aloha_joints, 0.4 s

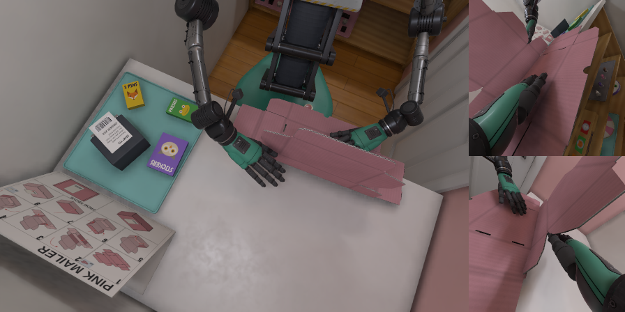R joints 61 23 -50 63 86 -62 -53, 613 -60 861, 6 15 -99, 31 94 16, 30, tips 50 103 78, 27 142 98, 4 153 102, -18 145 98, -39 121 88. L joints -2 27 3 101 75 -56 -63, 462 217 759, 26 -25 -93, -59 72 -36, 32, tips 56 -104 74, 25 -145 95, 2 -158 96, -20 -148 93, -40 -123 85. Torso joints 257. Base. Camera 852 -42 1696, -27 -8 -96, -27 96 -1
[-0.032, 0.469, 0.046, 1.763, 1.304, -0.974, -1.100, 0.34, 0.056, -0.104, 0.074, 0.025, -0.145, 0.095, 0.002, -0.158, 0.096, -0.020, -0.148, 0.093, -0.040, -0.123, 0.085, 1.070, 0.408, -0.873, 1.094, 1.497, -1.090, -0.930, 0.31, 0.050, 0.103, 0.078, 0.027, 0.142, 0.098, 0.004, 0.153, 0.102, -0.018, 0.145, 0.098, -0.039, 0.121, 0.088, 0.257, 0.000, 0.000, 0.000]

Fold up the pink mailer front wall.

[0.002, 0.485, -0.004, 1.739, 1.224, -1.008, -1.022, 0.15, 0.056, -0.104, 0.074, 0.026, -0.137, 0.103, 0.004, -0.144, 0.112, -0.017, -0.135, 0.108, -0.040, -0.123, 0.085, 1.086, 0.332, -0.882, 1.072, 1.594, -1.281, -0.958, 0.30, 0.059, 0.104, 0.072, 0.027, 0.145, 0.095, 0.004, 0.152, 0.103, -0.018, 0.145, 0.098, -0.040, 0.123, 0.085, 0.256, 0.000, 0.000, 0.000]
